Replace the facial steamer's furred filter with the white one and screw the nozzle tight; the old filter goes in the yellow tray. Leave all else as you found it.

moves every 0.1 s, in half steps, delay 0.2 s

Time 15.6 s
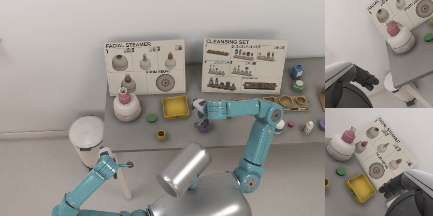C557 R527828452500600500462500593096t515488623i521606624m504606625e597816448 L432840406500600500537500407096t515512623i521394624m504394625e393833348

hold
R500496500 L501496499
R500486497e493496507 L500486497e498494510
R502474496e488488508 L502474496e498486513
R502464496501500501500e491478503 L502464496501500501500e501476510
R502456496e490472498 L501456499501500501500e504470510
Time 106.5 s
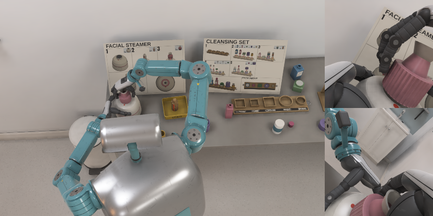C557 R439864512501600501401501487066t515506624i521587626m504587626e528809494 L436881510584534542544501410096t516520619i522386620m505385621e379866401

R498502500500390500500e390520501
R498502500500386500500
R498500500502386498500
R500502500500408498500t500506500i500495500m501495500
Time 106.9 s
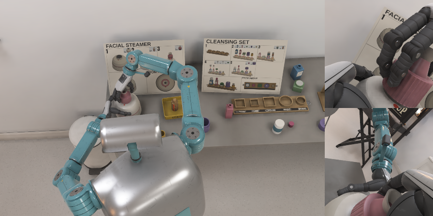C557 R439864512499600500438500421066t515506624i521587626m504587626e506815494 L436881510584534542544501410096t516520619i522386620m505385621e379866401

R500498500500448498500i500490500
R502498500502480496500i500495500m500495500
R502500502504500496500t500499500i500499500m500495500
R500502504502530498500t500501500m500499500e541492513 Lt499473506
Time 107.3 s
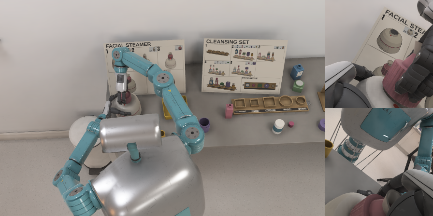C557 R439864511499600499488498401058t515510624i521582626m504583626e488815489 L436881510584534542544501410096t516520619i522386620m505385621e379866401

R500500504502572500500t501515499i500490499m500496499
R502500502502604500500t502530495i499480497m500491498
R502500502500614500500t503539490i499473494m500486496e643492520
R502500502500616502500t503537490
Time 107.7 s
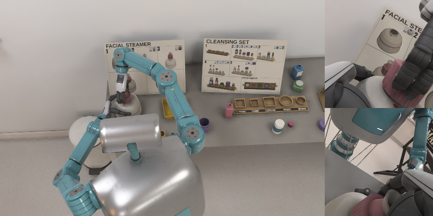C557 R439865511500600501456501410054t515513624i522582625m504582626e506814494 L436881510584534542544501410096t516520619i522386620m505385621e379866401

R500500502500616502500i499473494m500485496e609470495
R502500502500606502500t503533492i498476495m501487497e581454489
R500500502500590502500t502529494i498479496m501488498
R500500502500580502500t502524495i498482497m501491498
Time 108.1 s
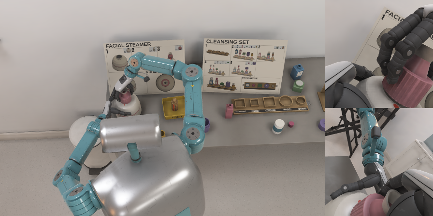C557 R439865511501600501404501473052t515514624i522581625m504581625e527808494 L436881510584534542544501410096t516520619i522386620m505385621e379866401

R500500502500574502500t501518497i499486498m500493499e513448489
R500500500500572502500t501515498i499488499m500494499e495442492
R500500500500570502500
R502500500500574500500t501517498i499487499m500493499
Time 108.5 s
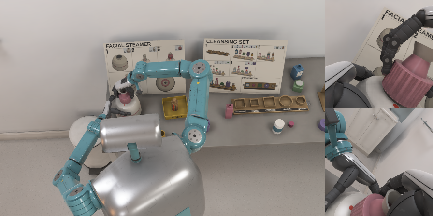C557 R439865511501600500405501530053t515513624i522581625m504581625e530797492 L436881510584534542544501410096t516520619i522386620m505385621e379866401

R500500500500586500500t501522497i499484498m500492499e458476499
R500500502502596502500t501526495i499480497m500490498
R500500502502604502500
R500500502500610500500i498482497e404488494
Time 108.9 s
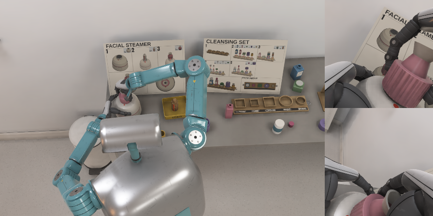C557 R439865511501600500437501578053t515513624i522581626m504580625e522792491 L436881510584534542544501410096t516520619i522386620m505385621e379866401

R500500502500614500500
R500500502502614500500t502525496i498483497m501492498
R502500502500614500500e403518484
R502500502500614500500t502523496i499485497
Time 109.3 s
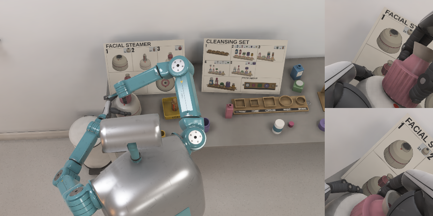C557 R439865511500600500523500597053t514512624i521580626m504580625e502792490 L436881510584534542544501410096t516520619i522386620m505385621e379866401

R500500502500614498500i499486498m500493499e418530477
R500500500500608498500t503522497
R500500500500570500500
R500500500500528500500
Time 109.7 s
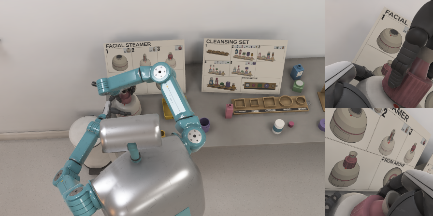C557 R439865511500600500587500549053t514512624i521580625m504580626e484798485 L436881510584534542544501410096t516520619i522386620m505385621e379866401

hold
hold
R500500500500502500500t502518498i499489499m501495499
R500500500500506500500t501507500i500496500m500498500
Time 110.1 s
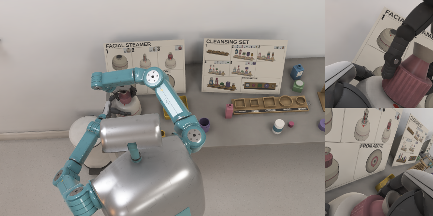C557 R439865511500600500593500537053t514512624i521580625m504580626e483800485 L436881510584534542544501410096t516520619i522386620m505385621e379866401

R500500500500502500500t500499500i500501500m500501500
R500500502500488500500t500499500i500501500m500501500
R500500502500448500500t500498500i500501500m500502500
R500500502500410500500t500498500i500502500m500502500e553460514
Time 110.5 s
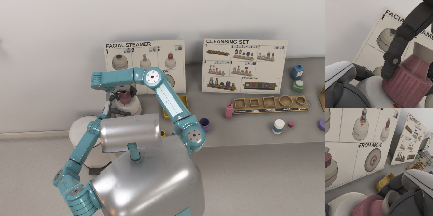C557 R439865511500600500593500537056t515510624i521581626m504581626e483800485 L436881510584534542544501410096t516520619i522386620m505385621e379866401

R500500500500392500500t500496500i500505500m500505500
R500500500500388500500t500496500i500505500m500505500
R500500500500388500500t500498500e591476517
R502498500500388500500
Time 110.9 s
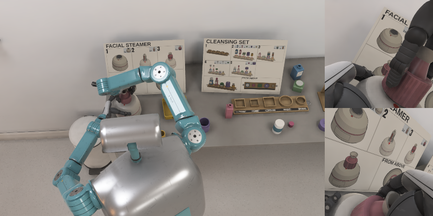C557 R439865512500600500552500586063t515507624i521585626m504585626e497793489 L436881510584534542544501410096t516520619i522386620m505385621e379866401

R502500498500388500500
R500502500498388500500e602508508
R500500502498390502500 Lt498472506
R500500502498394502500e570508498
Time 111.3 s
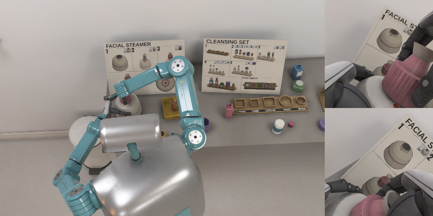C557 R439865511501600500471500596066t515506624i521587626m504587626e517792491 L436881510584534542544501410096t516520619i522386620m505385621e379866401

R502500502498408502500
R500500504500424502500e526504498 Le500498500
R500502504500432500500
R498500504500432500500e513554511
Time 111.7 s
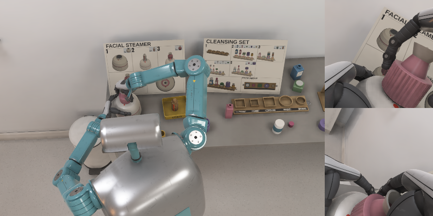C557 R439865511501600500414501552067t515506624i521587626m504587626e528793491 L436881510584534542544501410096t516520619i522386620m505384621e379866401

R500500502498430500500e513582515
R502502502500428500500e497582514
R502500502500420500500
R500502502500408500500
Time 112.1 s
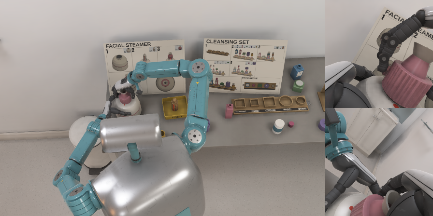C557 R439865511501600500400501497067t515506624i521587626m504587626e530807493 L436881510584534542544501410096t516520619i522386620m505385621e379866401

R498502500500398500500
R498502500500390500500
R498500500500388500500e372508492
R498502500500386498500
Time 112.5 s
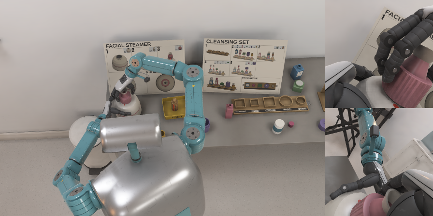C557 R439865512500600500421500439067t515506624i521587626m504587626e514815495 L436881510584534542544501410096t516520619i522386620m505385621e379866401

R500500500502402498500t500505500i500497500m500495500
R500500498502438498500t500510500i500491500
R502498500502474496500t500505500i500491500m500495500
R502500502502496496500t500499500i500496500m500494500
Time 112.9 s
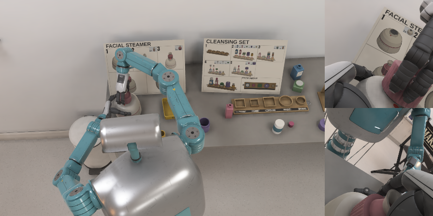C557 R438865511499600499483498402062t515508624i521585626m504585626e490816490 L436881510584534541544501410096t516520619i522386620m505385621e379866401

R500500504502522498500t501504499m500498499
R500500504502566498500t502521497i499489498m501494498e592496530
R502502504502600500500t503535493i499479496m501490497
R502500502500612500500t503538490i499474494m501487497e643492522
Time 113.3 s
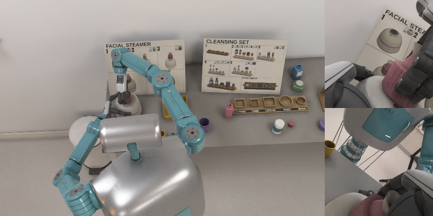C557 R439865511500600500477500403055t515511624i522582626m504581626e496815492 L436881510584534542544501410096t516520619i522386620m505384621e379866401

R502500502500616502500i499473494m500485497
R500500502500616502500t502533492i498475495m500486497
R500500502500610502500t502530493i498478496m500488498e587456491
R500500502500596502500t502526495i498481497m501490498
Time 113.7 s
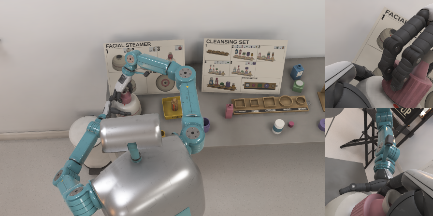C557 R439865511501600501413501450052t515514624i523581625m504580625e523813495 L436881510584534542544501410096t516520619i522386620m505384621e379866401

R502500502500582502500t501521497i498485498m501492499
R502500502500576502500t501517498i499487499m501494499
R502500500500574502500t500514498i499489499
R500500500500574500500i499488499e494480498
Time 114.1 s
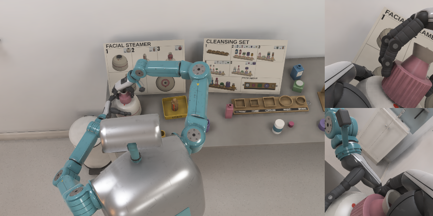C557 R439865511501600500401501515053t515513625i522581625m504580625e531803493 L436881510584534541544501410096t516520619i522386620m505384621e379866401

R500500500500578500500t500518497i498486498m500492498
R500500502502588500500t501523496i498483497m500491498
R500500502502598500500t501525495i499481497m500490498
R500500502500608500500
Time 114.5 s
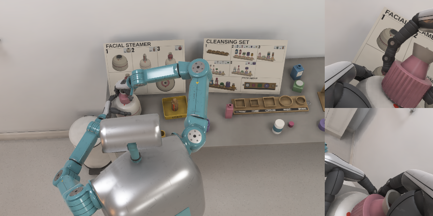C557 R439865511501600499425501566053t515513624i522581625m504580625e527800493 L436881510584534542544501410096t516520619i522386620m505385621e379866401

R500500502500612502500e408490499
R502500502502614500500i498483497 Lt499471506i498511503m500514502
R502500502502614498500
R502500502500614498500t502524496i498485498m501493499e401510482
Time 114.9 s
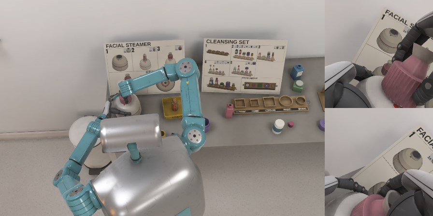C557 R439865511499600499494501600052t515513624i522580625m504579625e508799493 L436881510584534542544501410096t516520619i522386620m505384621e379866401

R502500500500614500500t502523496e406502474 Lt499468506i498513504m500516502
R502500500502612498500i499486498e412500469 Lt500465506i498515505m500517503
R500500500502604498500t502522497 Lt500463506i498516505m500518503
R500500500502566500500i499486498m500494499 Li498517505
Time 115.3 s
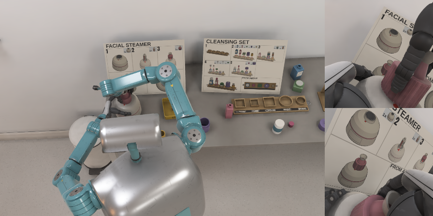C557 R439865511500600499571501570053t515512624i522580625m504579625e489800488 L436881510585534541544501410096t516519619i522386619m505384621e379866401

R500500500500524500500
hold
Rt502521497i499487498 Li499516505
Rt501516498i499490499m501495499
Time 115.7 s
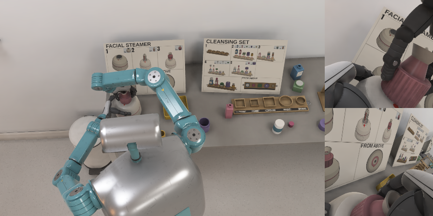C557 R439866511500600500593500537053t515512624i522580625m504579626e483803486 L436881510585534541543501410096t516519619i521386619m505384621e379866401

R500500500500504500500t500505500i500497500m500498500
R500500502500506500500t500499500i500501500m500501500 Lt499464506
R500500502500502500500t500499500i500501500m500501500
R500500500502488500500t500498500i500502500m500502500 Lt499466506i499515505m500517503
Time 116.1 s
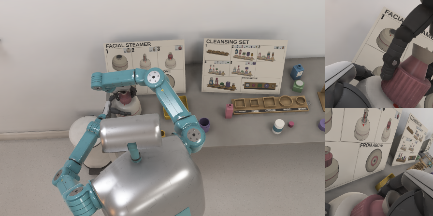C557 R439865511500600500594500535055t514511624i522581626m504580626e483803485 L436881510585534541543501410096t516519619i522386619m505384621e379866401

R500500502502454500500t500498500i500502500m500502500e525478508
R500500502500420500500t500495500i500505500m500506500 Lt499468506i499514505
R502498500498404500500i499504500m500506500
R502500500500402500500t501498500e571470518 Lt498469506i499513504m500516503
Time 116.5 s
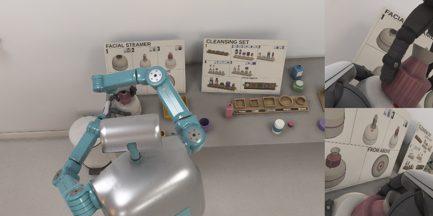C557 R438865512500600500578500563061t514508624i522584626m504584626e488799487 L436881510585534541543501410096t516519619i522386619m505384621e379865401

R500500500500402500500 Lt498470506
R500500500500402500500
R500500500498402500500e587492513
R500500500498400500500 Lt498468506
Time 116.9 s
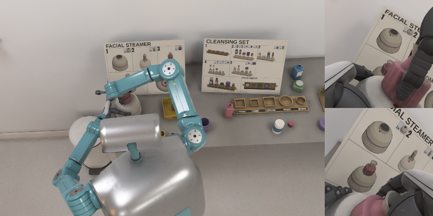C557 R439865512500600501516499599067t515506624i521587626m504588626e504795491 L436881510585534541543501410096t516519619i522386619m505384621e379866401

R500500502500400500500m500499500e590502503 Lt499467506i498514505m500517503
R502500502500402502500
R500500502498408502500 Lt499465506i498515505
R500502502498412500500 L500502502
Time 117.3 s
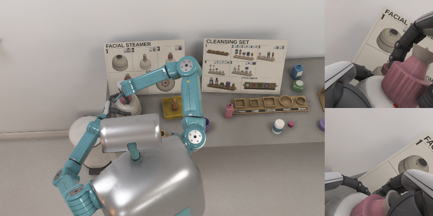C557 R439865511501600501445500583066t515506624i521587626m504587626e522795492 L436881510585534541544501410096t516519619i522386620m505384621e379866401

R500500504498418500500e532512499 Lt499467506
R500500504498426502500
R500500504500430502500
R500500504500426500500e503564510
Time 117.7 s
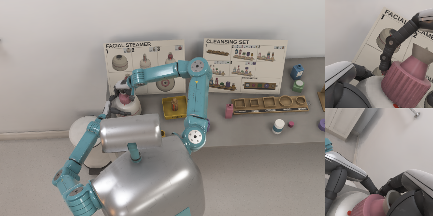C557 R439865511501600500407501537066t515506624i521587626m504587626e530798492 L436881510585534541544501410096t516519619i522386620m505384621e379866401

R500500502500422500500e489582513
R502502502498432502500t500505500i500496500m500495500
R500502500500456502500t500511500i500490500m500489500
Rt500501500i500497500m500496500
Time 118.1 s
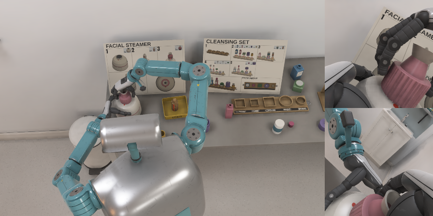C557 R439865512500600500401500485064t515507624i521586626m504586626e529811494 L436881510585534541544501410096t516519619i522386620m505384621e379866401

R500500500500498498500t500509500i500495500m501498499
R502500502500520498500t501523496i500487498m501495498 Lt498468506i499514504
R502502502500552498500t503537491i499477496m501489497
R500502502502574500500t504538490i499476495m500488497
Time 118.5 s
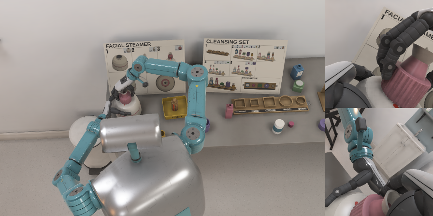C557 R439865511500600500402500482054t515513624i521581626m504581625e528812494 L436881510585534541543501410096t516519619i522386620m505384621e379866401

R500500500502578500500t504539489i499472494m500484497 Lt498467506i499515505
R500500500500578500500m500485497e504490498 Lt498465506i499516505m500518503
R498502500498582502500t503538489i499473494
R498502500500588502500t503536490i499475495m500487497
